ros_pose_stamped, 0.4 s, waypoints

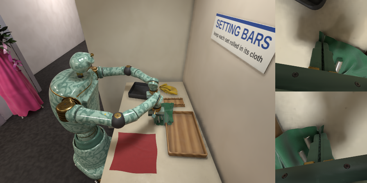R 635 -104 18, -1 0 -100, -100 0 1, 2. L 625 96 17, -1 -1 -100, 100 2 -1, 2. Base. Camera 577 -815 786, -7 82 -57, 100 5 -5
right_pose: {position: {x: 0.6350, y: -0.1041, z: 0.0178}, orientation: {x: 0.706, y: -0.709, z: -0.005, w: 0.001}}
right_gripper: {position: 0.0018}
left_pose: {position: {x: 0.6252, y: 0.0955, z: 0.0169}, orientation: {x: 0.699, y: 0.715, z: -0.007, w: 0.000}}
left_gripper: {position: 0.0018}
base: {forward: 0.0000, left: 0.0000, turn_left: 0.000}

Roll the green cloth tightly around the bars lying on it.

right_pose: {position: {x: 0.6281, y: -0.1043, z: 0.0239}, orientation: {x: 0.706, y: -0.709, z: -0.005, w: 0.001}}
right_gripper: {position: 0.0028}
left_pose: {position: {x: 0.6185, y: 0.0959, z: 0.0232}, orientation: {x: 0.702, y: 0.712, z: -0.007, w: 0.000}}
left_gripper: {position: 0.0028}
base: {forward: -0.0002, left: 0.0002, turn_left: 0.000}
